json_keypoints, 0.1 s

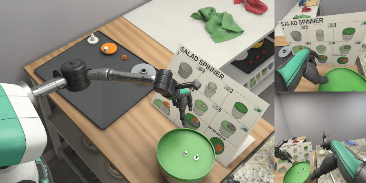R 481 -306 1242, 38 69 -62, 92 -20 34, 96, tips 15 -12 123, 21 106 124, 4 106 125, -13 107 122, -28 104 102. L 646 26 1057, 7 -44 -90, -74 -63 25, 49, tips 15 -2 125, 15 -89 125, 6 -43 74, -10 -40 67, -21 -39 59. Base. Camera 149 -546 2035, 30 58 -76, 90 -44 1
{"right": {"points": [436.0, -389.3, 1315.6, 428.0, -294.9, 1221.9, 534.6, -317.7, 1261.6], "thumb": [14.9, -12.0, 123.1], "index": [21.1, 105.6, 124.2], "middle": [3.9, 106.3, 125.3], "ring": [-12.5, 106.7, 121.6], "little": [-28.1, 104.4, 102.2]}, "left": {"points": [638.2, 78.8, 1164.3, 620.7, 4.7, 1065.3, 671.6, 47.8, 1048.1], "thumb": [14.8, -2.1, 124.8], "index": [15.0, -88.9, 125.4], "middle": [5.9, -43.2, 74.5], "ring": [-9.7, -40.1, 66.6], "little": [-21.0, -39.3, 59.2]}, "base": [0.0, 0.0, 0.000]}

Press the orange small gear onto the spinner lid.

{"right": {"points": [435.6, -388.0, 1316.3, 427.7, -293.8, 1222.4, 534.2, -316.5, 1262.3]}, "left": {"points": [624.3, 128.7, 1158.1, 620.2, 59.5, 1056.3, 659.0, 97.0, 1044.2], "thumb": [14.8, -12.1, 124.8], "index": [15.0, -76.9, 125.4], "middle": [5.9, -43.1, 74.4], "ring": [-9.6, -39.8, 66.6], "little": [-20.7, -39.3, 59.1]}, "base": [0.0, 0.1, 0.000]}
